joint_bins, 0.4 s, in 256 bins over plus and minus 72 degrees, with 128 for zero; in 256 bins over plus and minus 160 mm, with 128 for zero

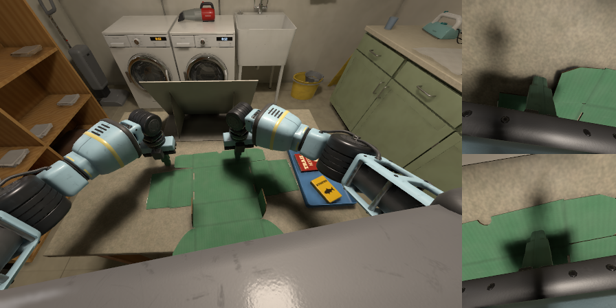R joints 82 16 -73 63 63 -85 48, 572 -117 15, 0 1 -100, -5 -100 -1, 0. L joints 82 20 -71 62 65 -85 36, 588 166 20, 0 -3 -100, -4 -100 3, 0. Torso joints 465. Base. Head -10 52. Camera 149 -13 576, 61 -11 -78, -18 -98 0

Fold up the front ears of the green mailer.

128 128 128 128 128 128 128 0 123 128 136 127 136 135 122 1 128 128 128 128 128 128
